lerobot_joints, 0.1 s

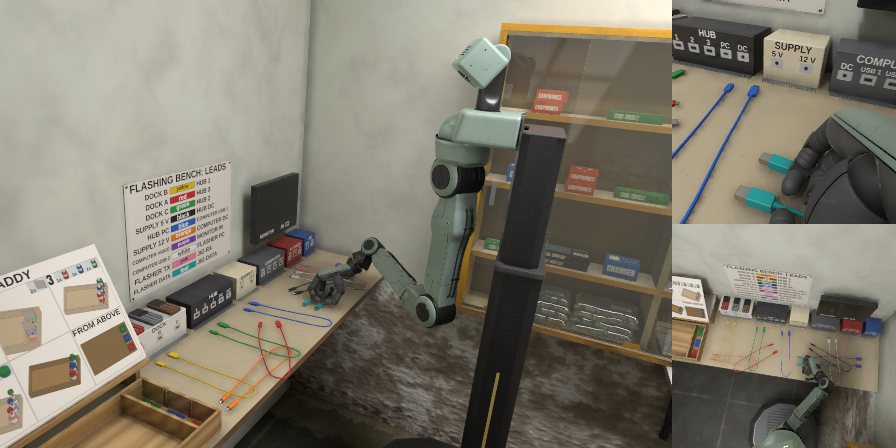R joints 38 -5 112 42 -87 -19, 480 -84 7, 2 50 -87, 100 -5 0, 6, tips 22 38 128, 24 74 131, 8 52 90, -13 48 80. Torso joints 604. Base. Camera -84 1369 817, 33 -89 -31, -93 -37 7
{"j1.pos": 37.7, "j2.pos": -4.5, "j3.pos": 112.0, "j4.pos": 42.2, "j5.pos": -87.3, "j6.pos": -18.5, "grip.pos": 5, "thumb_x.pos": 22.3, "thumb_y.pos": 38.4, "thumb_z.pos": 128.3, "index_x.pos": 24.2, "index_y.pos": 74.0, "index_z.pos": 130.7, "middle_x.pos": 7.9, "middle_y.pos": 52.5, "middle_z.pos": 89.7, "ring_x.pos": -13.2, "ring_y.pos": 48.4, "ring_z.pos": 80.1, "t1.pos": 603.7, "forward.pos": 0.0, "left.pos": 0.0, "turn_left.pos": 0.0}

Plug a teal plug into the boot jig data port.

{"j1.pos": 37.6, "j2.pos": -4.7, "j3.pos": 111.8, "j4.pos": 42.1, "j5.pos": -86.8, "j6.pos": -18.8, "grip.pos": 5, "thumb_x.pos": 22.3, "thumb_y.pos": 38.1, "thumb_z.pos": 128.3, "index_x.pos": 23.4, "index_y.pos": 74.1, "index_z.pos": 130.0, "middle_x.pos": 7.9, "middle_y.pos": 52.5, "middle_z.pos": 89.7, "ring_x.pos": -13.2, "ring_y.pos": 48.4, "ring_z.pos": 80.2, "t1.pos": 603.7, "forward.pos": 0.1, "left.pos": 0.0, "turn_left.pos": 0.0}
